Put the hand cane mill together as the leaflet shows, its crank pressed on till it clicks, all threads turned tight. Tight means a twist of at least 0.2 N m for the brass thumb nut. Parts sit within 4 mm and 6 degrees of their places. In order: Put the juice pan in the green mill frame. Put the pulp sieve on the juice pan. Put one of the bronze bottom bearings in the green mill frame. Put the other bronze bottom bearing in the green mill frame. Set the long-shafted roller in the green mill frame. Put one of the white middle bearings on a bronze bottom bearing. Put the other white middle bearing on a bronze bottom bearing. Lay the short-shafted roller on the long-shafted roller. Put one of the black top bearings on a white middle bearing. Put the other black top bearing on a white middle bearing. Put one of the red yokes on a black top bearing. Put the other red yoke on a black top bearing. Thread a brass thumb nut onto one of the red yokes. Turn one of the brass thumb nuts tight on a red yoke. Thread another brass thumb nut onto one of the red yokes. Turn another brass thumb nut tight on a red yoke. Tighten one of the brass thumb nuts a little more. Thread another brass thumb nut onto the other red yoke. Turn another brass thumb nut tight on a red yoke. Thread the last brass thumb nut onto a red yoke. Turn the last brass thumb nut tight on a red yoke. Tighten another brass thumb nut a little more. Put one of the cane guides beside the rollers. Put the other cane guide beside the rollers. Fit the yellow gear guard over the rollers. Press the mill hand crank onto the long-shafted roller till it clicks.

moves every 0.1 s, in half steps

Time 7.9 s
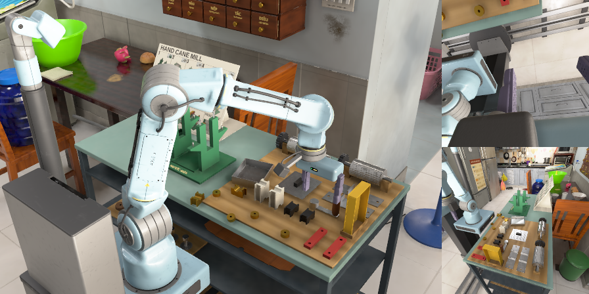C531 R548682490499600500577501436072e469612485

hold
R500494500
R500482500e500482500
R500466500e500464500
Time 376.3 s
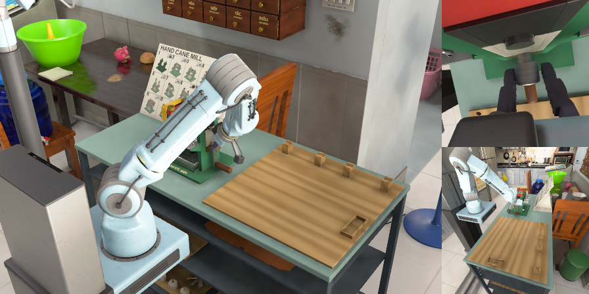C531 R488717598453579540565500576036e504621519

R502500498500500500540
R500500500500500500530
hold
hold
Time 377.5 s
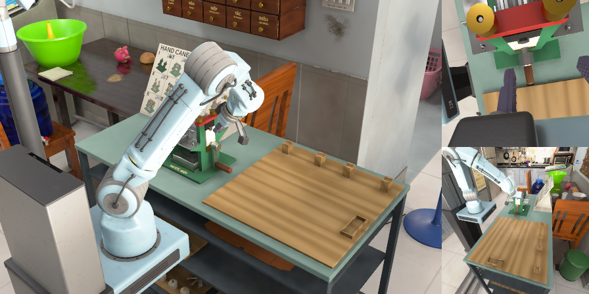C531 R492698595453579540565500576072e493610512

R500462500
R500482500
R500496500
hold
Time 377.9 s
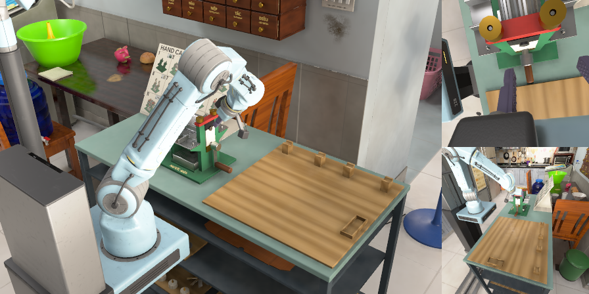C531 R492693595453579540565500576072e490608511

hold
hold
hold
hold
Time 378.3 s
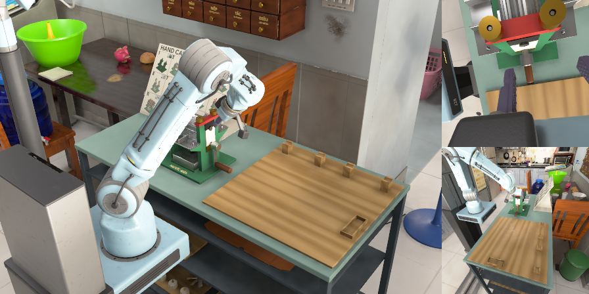C531 R492693595453579540565500576072e490608511

hold
hold
hold
hold
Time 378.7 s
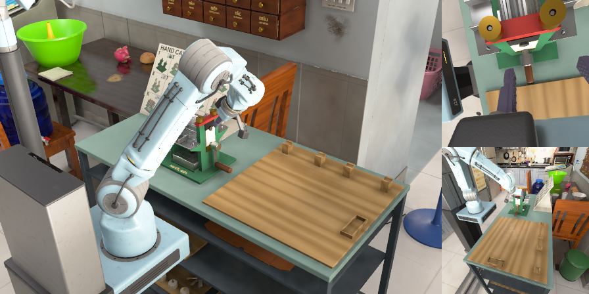C531 R492693595453579540565500576072e490608511

done
